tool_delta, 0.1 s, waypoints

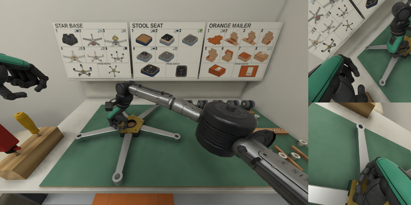R -159 383 350, 26 95 -15, -92 29 25, 0, tips 18 34 107, 19 55 108, 7 44 65, -10 43 58, -22 41 52. L -360 147 267, 0 100 0, -20 0 -98, 10, tips 17 -29 107, 18 -65 107, 7 -43 74, -10 -40 66, -21 -39 59. Base. Head 0 20. Camera 433, 0 54 84, 100 0 0

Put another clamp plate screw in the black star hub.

R500500501499500500499t500504498i500497497m500500501r500499501l501499501 L500501500500500501501t500500500i500500500m500500500r500500500l500500500 B500501500 E502500
